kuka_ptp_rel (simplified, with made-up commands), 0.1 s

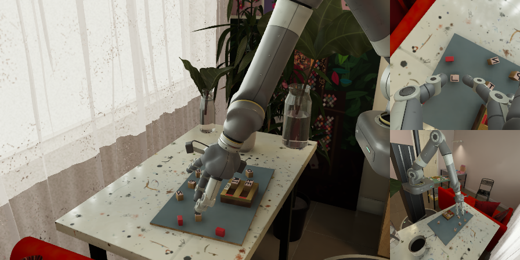R joints -24 33 -7 126 14 -4 83, 582 141 70, 42 5 -90, 21 -98 4, 30, tips 0 -28 175, 30 125 157, 0 26 178, -30 119 162. Torso joints 639. Camera 426 984 615, 18 -91 -37, -98 -18 -2

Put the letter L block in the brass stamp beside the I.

PTP_REL {A1 0.22, A2 0.51, A3 0.29, A4 0.00, A5 0.15, A6 -0.61, A7 0.18}
GRIP(30.2)
